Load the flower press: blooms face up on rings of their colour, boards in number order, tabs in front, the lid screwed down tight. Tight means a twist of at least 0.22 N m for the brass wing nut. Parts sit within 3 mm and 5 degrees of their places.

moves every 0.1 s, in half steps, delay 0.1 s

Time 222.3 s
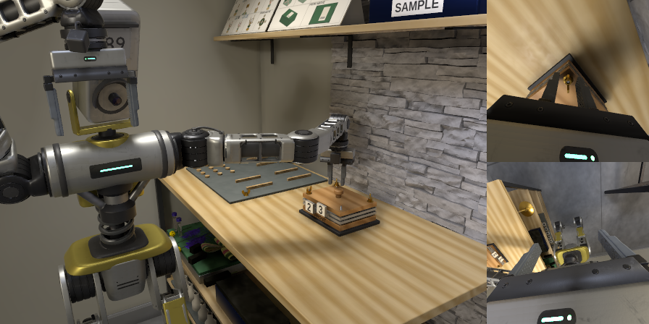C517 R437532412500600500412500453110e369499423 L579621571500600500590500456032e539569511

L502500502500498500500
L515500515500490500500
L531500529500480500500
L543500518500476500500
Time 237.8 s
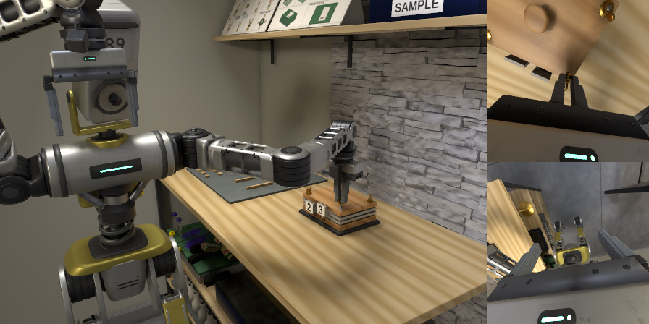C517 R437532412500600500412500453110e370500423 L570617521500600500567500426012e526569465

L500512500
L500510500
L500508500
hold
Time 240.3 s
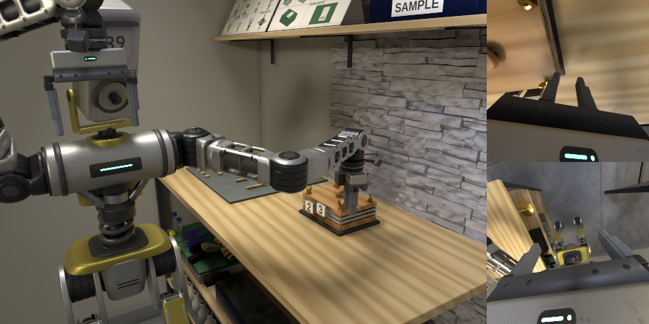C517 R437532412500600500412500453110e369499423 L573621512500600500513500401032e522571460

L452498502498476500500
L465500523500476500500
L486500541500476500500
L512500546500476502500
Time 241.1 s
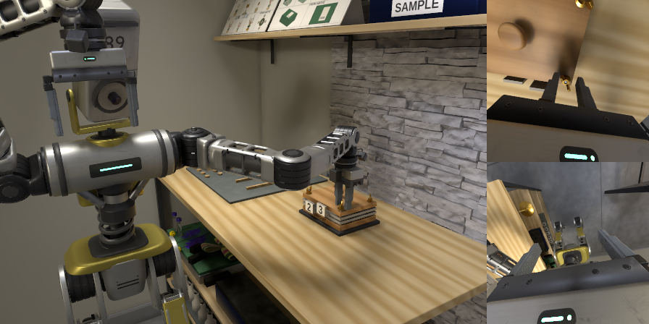C517 R437532412500600500412500453110e369499423 L575620522500600500546500411032e527570467

L533498469500478500500
L508498460500478500500
L484500459500478498500
L467500465500476498500
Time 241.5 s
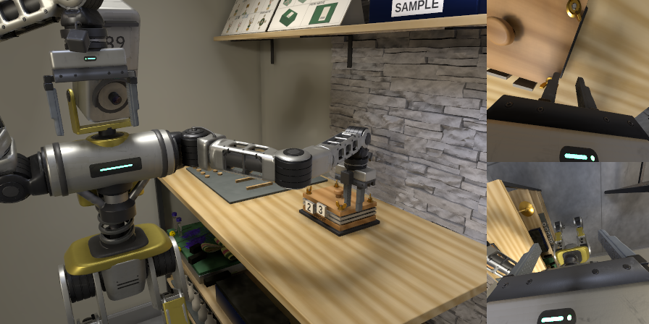C517 R437532412500600500412500453110e369499423 L577620515500600501561500420032e525570464

L459498476498476500500
L458498502500476500500
L467500527500478500500
L488500545500478502500
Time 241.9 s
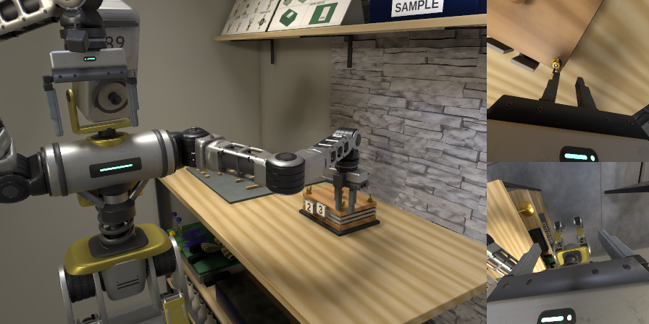C517 R437532412500600500411500453110e369499423 L569620514501600500573499432031e522571460

L510500550500476502500
L530498547500476500500
L540498538500478500500
L545500514500478500500
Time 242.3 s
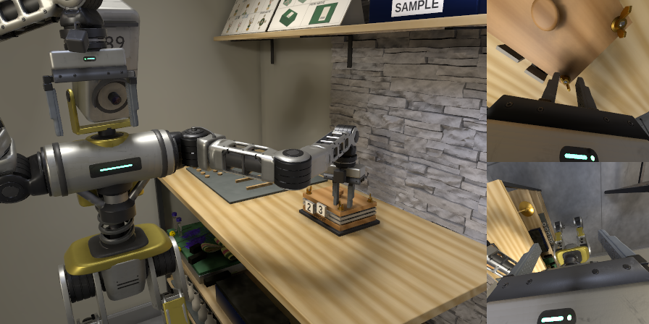C517 R437532412500600500412500453110e369499423 L574620524500600500584500446032e528570469

L544500488500478500500
L527500467500478498500
L506500456500478498500
L486498455500476500500e479492465
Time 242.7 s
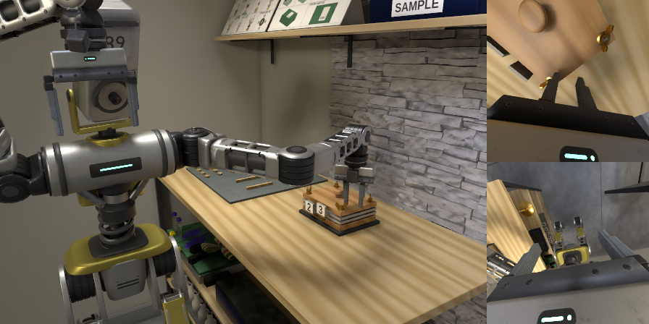C517 R437532412500600500412500453110e369499423 L579620519500600500592500461032e528570468

L474498461500476500500
L461500482500476500500
L456500508500478500500
L467500531498478500500
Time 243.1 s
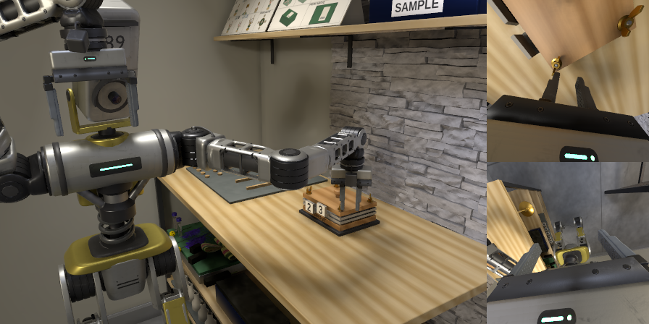C517 R437532412500600500411500453110e369499423 L573620515501600500597499477031e524569462

L484500549500476502500
L502500558500476502500
L516498555500476500500
L534498537500478500500
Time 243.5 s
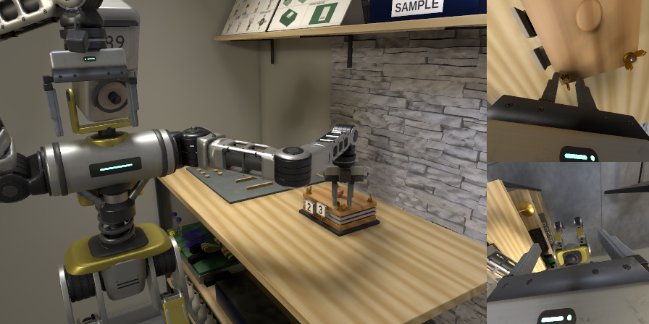C517 R437532412500600500412500453110e369499423 L572619525500600499600500494032e528569468

L545498512502478500500
L539500484502478500500
L525500465500478498500
L508500452500478498500
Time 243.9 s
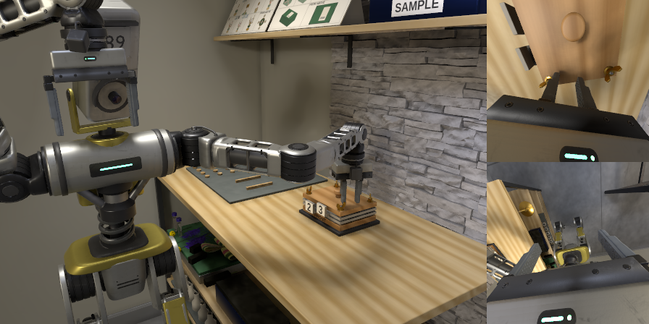C517 R437532412500600500412500453110e369499423 L579619524500600500599500511032e530569472

L496498452500476500500
L477500465500476500500
L459500488500476500500
L459500516498478500500
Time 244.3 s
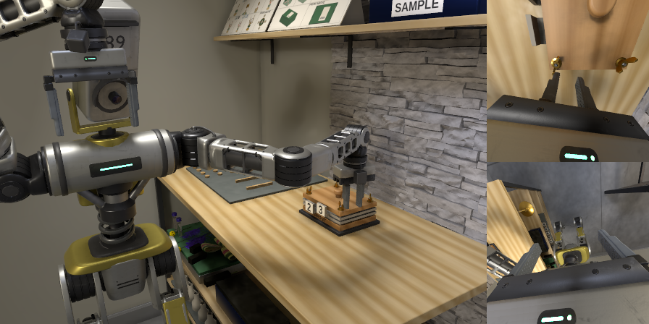C517 R437532412500600500412500453110e369499423 L576619517501600501596499528031e526569465

L468500537498480500500
L479500529500486502500
L484500509
L492500496
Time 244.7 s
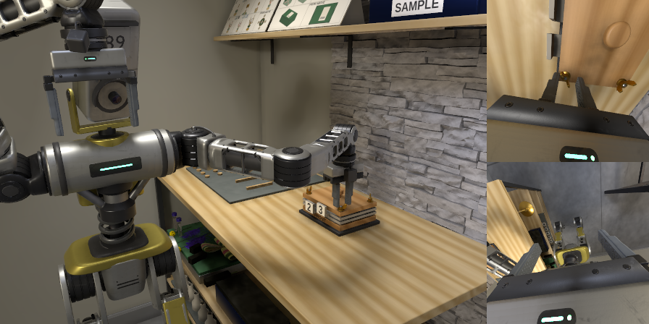C517 R437532412500600500412500453110e369499423 L570619522500600500592500538032e526569465

hold
hold
L500500500500500500468
hold
hold
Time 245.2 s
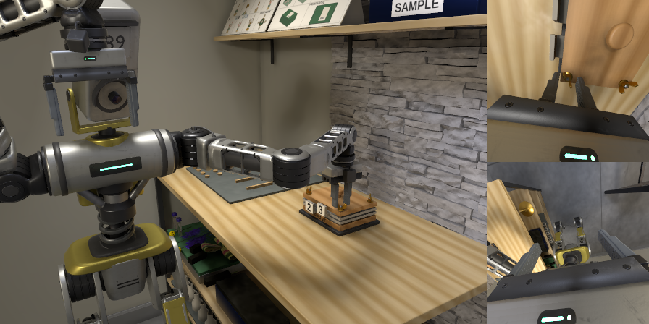C517 R437532412500600500412500453110e369499423 L570619521500600500592500538032e526569465

hold
L502500500
hold
hold
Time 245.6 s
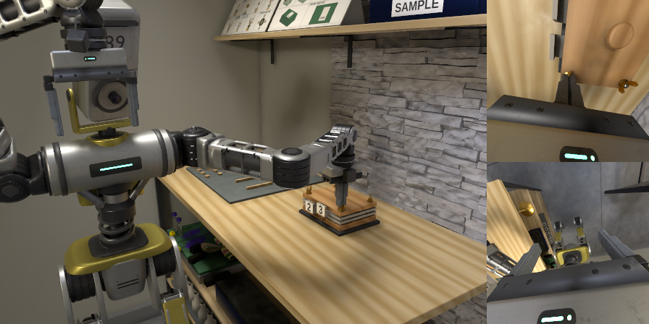C517 R437532412500600500412500453110e369499423 L570619521500600500593500538002e526569465

hold
L500500500500540500504e502494502
L500500500500578500500
L500500500500594500500
L500500500500594500500
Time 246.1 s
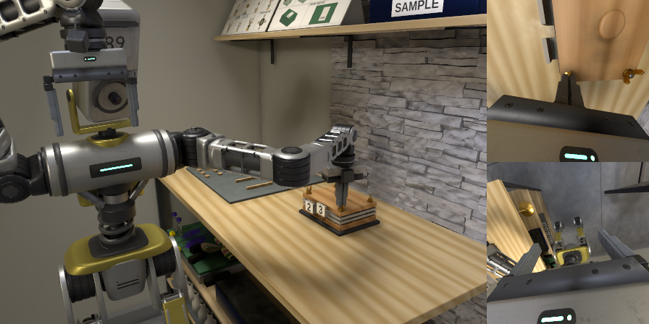C517 R437532412500600500412500453110e369499423 L570619521500600500600500502002e526569465

L498500500500594500500
L498500500500596500500
L498500500500596500500
L498500500500594502500
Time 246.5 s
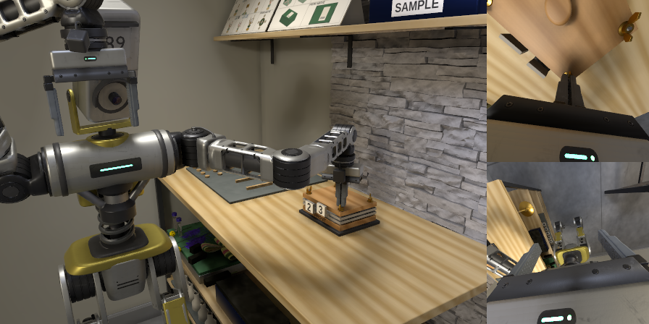C517 R437532412500600500412500453110e369499423 L570619521501600500578499437003e526570465

L498500500500594502500e500498500
L498500500500596500500
L498500500500596500500
L496500500500590502500
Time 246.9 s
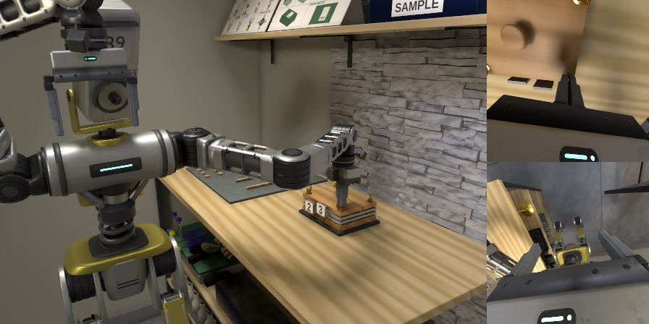C517 R437532412500600500412500453110e369499423 L571619521501600499520499402003e526570465

L496500502502560502504
L500500500500494500504
L500500500500476500504
L500500500500490500504
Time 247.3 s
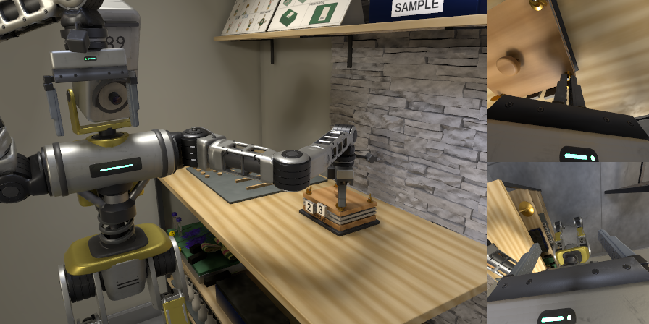C517 R437532412500600500412500453110e369499423 L570619521500600499499499400004e526571465

hold
L500500500500502500504
L500500500500502500522
hold
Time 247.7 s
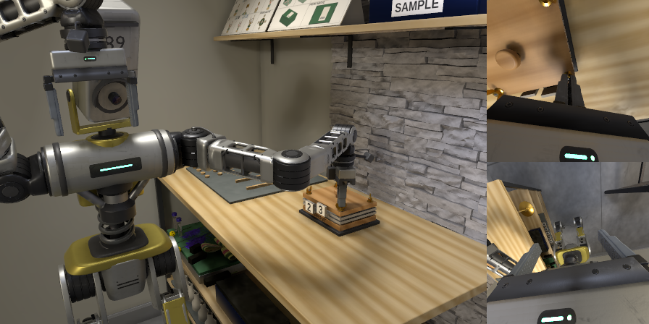C517 R437532412500600500412500453110e369499423 L570619521500600500500500400003e526571465

hold
hold
hold
hold
L498468500
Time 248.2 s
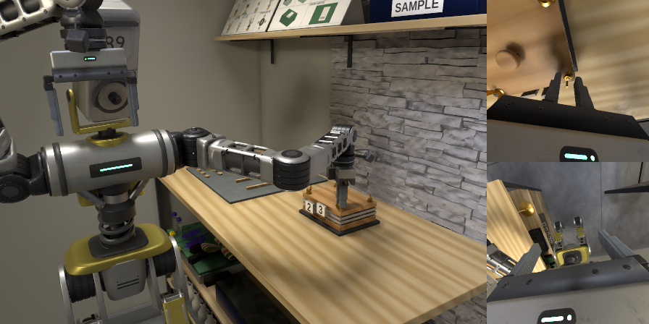C517 R437532412500600500412500453110e369499423 L570619521500600500499500400025e526571465

L494436500
L476418497e492446488
L454418494e479432475
L432428491e465422465
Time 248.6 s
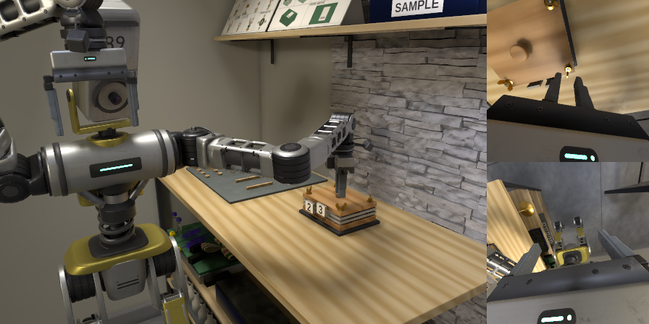C517 R437532412500600500412500453110e369499423 L567606521501600500499500400025e524560462

L415442489e458442462
L409450490e454448464
L409454490500500502540e451446466
L419460489500500502540e455458472
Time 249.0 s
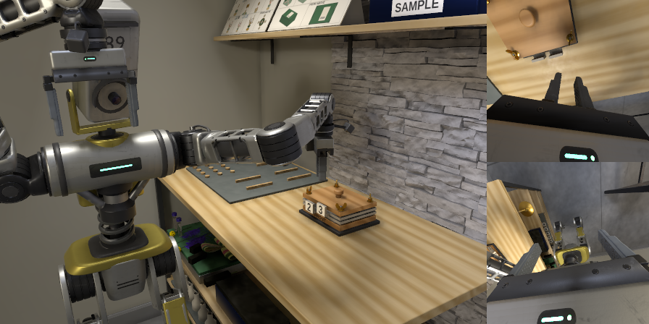C517 R437532412500600500412500453110e369499423 L549593518501600499499499400025e514547455

L436470491502500502540
L464484495
hold
hold
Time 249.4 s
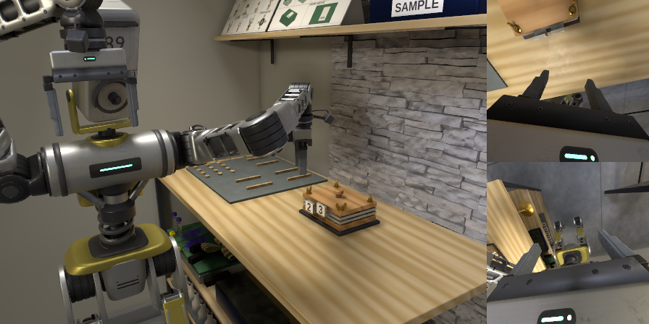C517 R437532412500600500412500453110e369499423 L538588517501600500499500400070e509545452

hold
hold
hold
L500500500
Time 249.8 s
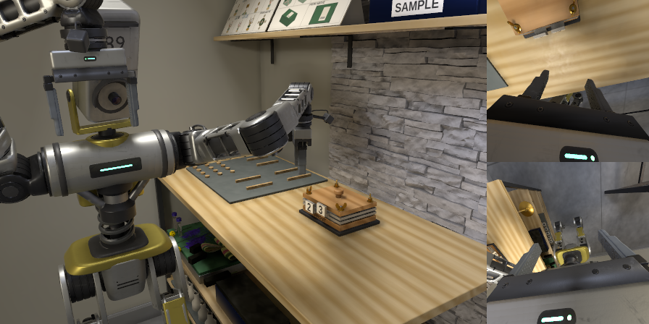C517 R437532412500600500412500453110e369499423 L538588517500600500499500400070e510545452

hold
hold
hold
hold
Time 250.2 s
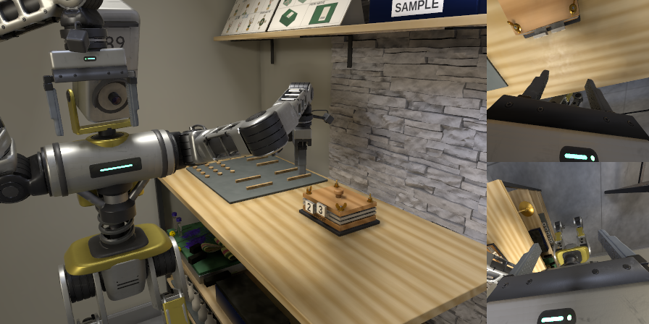C517 R437532412500600500412500453110e369499423 L538588517500600500499500400070e510545452

hold
hold
hold
hold
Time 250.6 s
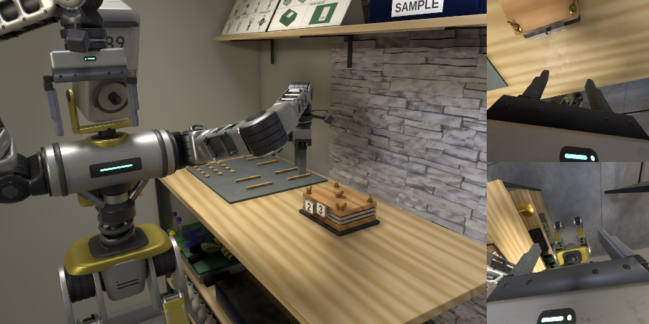C517 R437532412500600500412500453110e369499423 L538588517500600500499500400070e510545452

done
